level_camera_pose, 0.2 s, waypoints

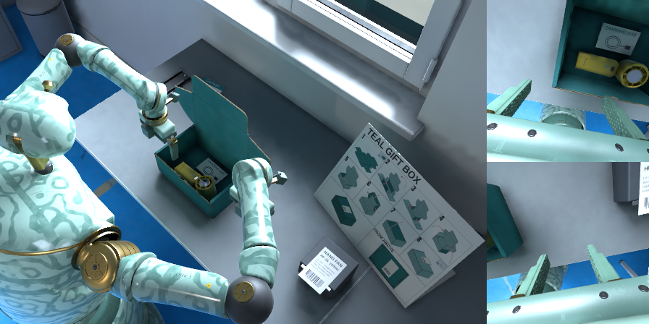R 16 1079 563, 0 100 -1, 71 -1 -70, 60. L -250 1108 834, -1 100 -1, 70 0 -72, 110. Base. Camera 1261, 0 82 57, 100 0 0
R504770391500600499571499430060 L438777459499600499570500428110 B500500500

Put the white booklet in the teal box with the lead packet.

L438777459499600499570500429110 B502499500
